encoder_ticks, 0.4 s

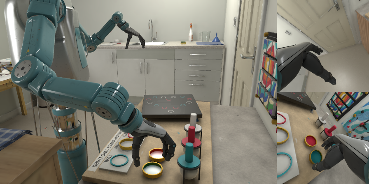R joints -8 45 33 70 74 -64 -55, 334 -618 67, 0 0 -100, 99 17 0, 71, tips 15 3 124, 21 89 125, 4 90 126. L joints 23 43 -2 123 40 -97 23, 454 337 268, 0 0 -100, -100 0 0, 96, tips 15 12 123, 21 -106 124, 4 -106 125. Torso joints 396. Base. Camera 223 -1107 432, 16 94 -32, 98 -18 -4
1956,2562,2428,2842,2884,1322,1421,71,15,3,124,21,89,125,4,90,126,2314,2537,2028,3449,2505,949,2313,96,15,12,123,21,-106,124,4,-106,125,396,0,0,2048

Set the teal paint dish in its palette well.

1967,2555,2418,2824,2882,1334,1406,71,15,3,124,21,89,125,4,90,126,2315,2537,2027,3449,2505,949,2312,96,15,12,123,21,-106,124,4,-106,125,396,0,0,2048
